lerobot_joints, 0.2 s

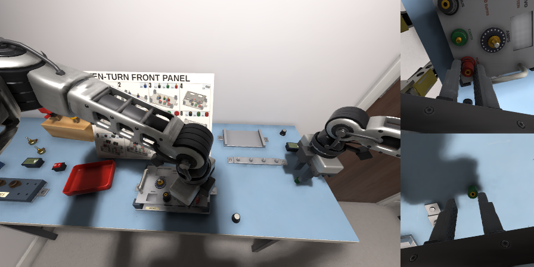R joints 66 72 -83 115 -104 79 -44, 369 -317 43, 1 0 -100, -100 3 -1, 30. L joints 95 15 -111 120 -96 71 164, 286 14 66, 0 1 -100, 85 -53 -1, 19. Torso joints 450. Base. Head 0 46. Camera 121 0 474, 70 0 -72, 0 -100 0
{"right_j1.pos": 66.4, "right_j2.pos": 72.1, "right_j3.pos": -83.2, "right_j4.pos": 115.3, "right_j5.pos": -103.7, "right_j6.pos": 78.7, "right_j7.pos": -43.9, "right_grip.pos": 28, "left_j1.pos": 94.9, "left_j2.pos": 14.6, "left_j3.pos": -110.7, "left_j4.pos": 120.5, "left_j5.pos": -95.7, "left_j6.pos": 71.1, "left_j7.pos": 164.1, "left_grip.pos": 17, "t1.pos": 449.6, "forward.pos": 0.0, "left.pos": 0.0, "turn_left.pos": 0.0, "pan.pos": 0.1, "tilt.pos": 45.7}

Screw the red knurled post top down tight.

{"right_j1.pos": 66.4, "right_j2.pos": 72.1, "right_j3.pos": -83.2, "right_j4.pos": 115.4, "right_j5.pos": -103.7, "right_j6.pos": 78.7, "right_j7.pos": -43.9, "right_grip.pos": 28, "left_j1.pos": 94.8, "left_j2.pos": 14.8, "left_j3.pos": -110.6, "left_j4.pos": 120.6, "left_j5.pos": -95.9, "left_j6.pos": 71.1, "left_j7.pos": 166.8, "left_grip.pos": 17, "t1.pos": 449.4, "forward.pos": -0.1, "left.pos": 0.0, "turn_left.pos": 0.0, "pan.pos": 0.1, "tilt.pos": 45.7}
